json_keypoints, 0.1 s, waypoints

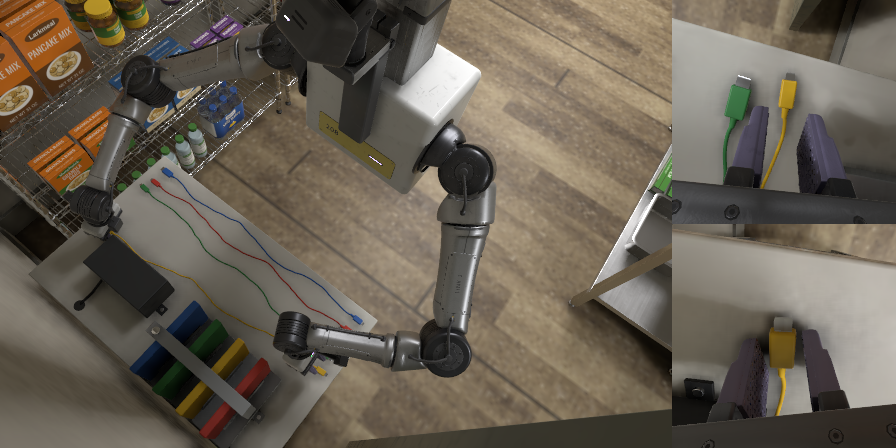R 544 -459 14, 4 -11 -99, -94 -33 0, 30. L 463 204 54, -3 36 -93, 100 10 0, 26. Base. Camera 629 298 1267, -37 -21 -91, -63 78 7
{"right": {"points": [539.1, -446.0, 133.4, 567.9, -451.2, 14.4, 520.7, -467.7, 14.2]}, "left": {"points": [466.5, 161.2, 166.3, 485.5, 206.6, 54.5, 439.7, 202.1, 54.3]}, "base": [0.0, 0.0, 0.000]}

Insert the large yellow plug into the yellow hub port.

{"right": {"points": [538.9, -446.3, 131.7, 553.4, -456.2, 12.6, 534.6, -463.0, 12.5]}, "left": {"points": [467.1, 161.9, 166.9, 485.8, 207.0, 54.9, 440.0, 202.7, 54.9]}, "base": [-0.2, 0.0, 0.000]}
